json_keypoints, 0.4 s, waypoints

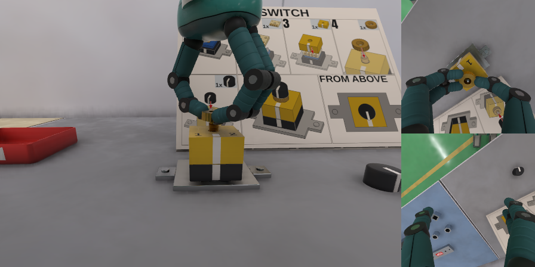R 489 -235 176, 0 0 -100, 0 100 0, 126, tips 0 -75 146, 12 74 147, -12 74 147. L 367 126 66, 0 0 -100, 24 97 0, 17, tips 0 18 129, 12 -16 131, -12 -16 131. Base. Camera 172 42 105, 86 44 -24, 45 -89 0
{"right": {"points": [488.6, -234.7, 296.3, 488.7, -307.7, 176.3, 488.7, -161.6, 176.2], "thumb": [0.0, -74.9, 145.6], "index": [11.5, 73.6, 146.7], "middle": [-11.5, 73.6, 146.7]}, "left": {"points": [367.2, 125.4, 186.4, 371.9, 143.7, 66.5, 363.0, 107.7, 66.4], "thumb": [0.0, 18.4, 129.1], "index": [11.5, -15.7, 130.7], "middle": [-11.5, -15.7, 130.8]}, "base": [0.0, 0.0, 0.000]}

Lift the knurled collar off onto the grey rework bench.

{"right": {"points": [488.7, -234.5, 296.1, 488.8, -307.5, 176.1, 488.8, -161.4, 176.1]}, "left": {"points": [367.5, 123.2, 203.6, 371.2, 134.0, 83.6, 364.1, 113.1, 83.6], "thumb": [0.0, 8.6, 125.1], "index": [11.5, -8.4, 127.3], "middle": [-11.5, -8.7, 127.5]}, "base": [0.2, -0.1, 0.000]}
